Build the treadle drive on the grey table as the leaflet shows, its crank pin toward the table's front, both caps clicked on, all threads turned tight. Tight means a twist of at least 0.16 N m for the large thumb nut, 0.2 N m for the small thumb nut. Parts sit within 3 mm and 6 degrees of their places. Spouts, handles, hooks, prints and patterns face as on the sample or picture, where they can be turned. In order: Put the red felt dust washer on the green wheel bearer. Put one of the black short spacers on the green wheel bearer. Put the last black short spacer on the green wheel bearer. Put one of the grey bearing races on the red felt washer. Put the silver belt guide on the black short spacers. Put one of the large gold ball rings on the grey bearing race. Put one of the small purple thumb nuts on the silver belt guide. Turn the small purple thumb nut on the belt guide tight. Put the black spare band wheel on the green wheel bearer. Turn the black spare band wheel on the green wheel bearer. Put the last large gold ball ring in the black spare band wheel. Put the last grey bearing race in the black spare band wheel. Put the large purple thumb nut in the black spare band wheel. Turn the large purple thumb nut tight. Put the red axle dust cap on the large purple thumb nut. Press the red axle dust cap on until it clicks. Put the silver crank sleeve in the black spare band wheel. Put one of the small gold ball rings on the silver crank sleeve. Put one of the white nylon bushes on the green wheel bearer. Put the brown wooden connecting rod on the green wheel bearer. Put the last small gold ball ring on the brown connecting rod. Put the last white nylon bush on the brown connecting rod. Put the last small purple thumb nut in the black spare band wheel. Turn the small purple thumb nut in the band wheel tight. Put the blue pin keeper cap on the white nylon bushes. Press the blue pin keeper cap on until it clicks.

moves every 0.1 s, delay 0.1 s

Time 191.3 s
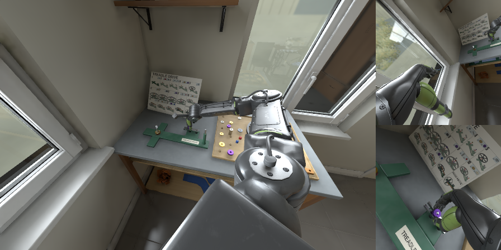C542 R501639399500600500488500599017t513532623i524562624m507564625r490543556l478542550e568560344 L420528210490596525535527410096t515512623i521394624m504394625r487393622l472396602e401546138 E452542

hold
Rt507531486
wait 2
R501499500500511500500
R501499500500520500500t508531485
R501499500500515500500
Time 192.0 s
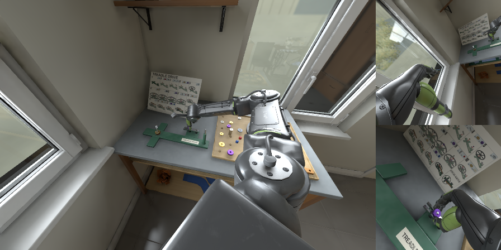C542 R501639399499600499498501600017t511532623i524562625m507565625r490543556l478542550e567560344 L420528210490596525535527410096t515512623i521394624m504394625r487393622l472396602e401546138 E452542

Rt511531486m498482492
hold
Rt513532486
hold
hold
Rt514532485
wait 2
Rt508517494i498493497m499491496
Rt499500500i500499500m500499500
Rt500498500i500502500m500502500
